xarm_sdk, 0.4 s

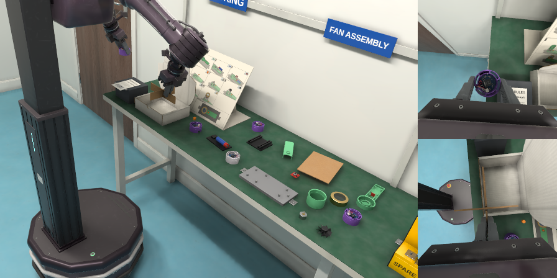R 338 -152 155, 0 34 -94, 100 -2 0, 2. L 413 276 199, 46 -1 -89, -1 -100 0, 53. Base. Camera -559 -1226 829, 63 57 -53, 71 -70 9
right.set_servo_cartesian([338.2, -151.7, 155.4, -179.9, -20.1, 89.0])
right.set_gripper_position(16)
left.set_servo_cartesian([413.4, 275.8, 198.9, 180.0, -27.1, -0.7])
left.set_gripper_position(408)
base.move(0.0, 0.0, 0.0)

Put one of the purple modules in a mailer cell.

right.set_servo_cartesian([388.2, -87.8, 115.8, -180.0, -20.1, 89.0])
right.set_gripper_position(1)
left.set_servo_cartesian([413.8, 276.2, 198.6, 180.0, -27.1, -0.7])
left.set_gripper_position(336)
base.move(-0.2, 0.1, 0.0)
